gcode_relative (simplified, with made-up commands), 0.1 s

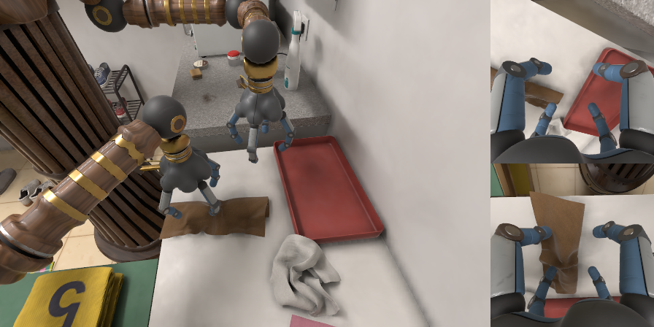R 554 -156 886, -1 2 -100, 36 93 2, 112, tips 0 -65 179, 65 0 179, 0 66 179, -65 0 179. L 685 40 959, -1 0 -100, -5 100 0, 111, tips 0 65 179, 65 0 178, 0 -65 179, -65 0 179. Base. Camera 834 -444 1419, -26 62 -74, 94 33 -5

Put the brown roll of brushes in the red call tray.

T1 G91 G1 X-5.6 Y-2.2 Z-0.4 A0.1 B-0.1 C-0.6 S112.0
T2 G91 G1 X3.0 Y-6.8 Z-3.0 A0.3 B0.1 C-1.3 S111.1
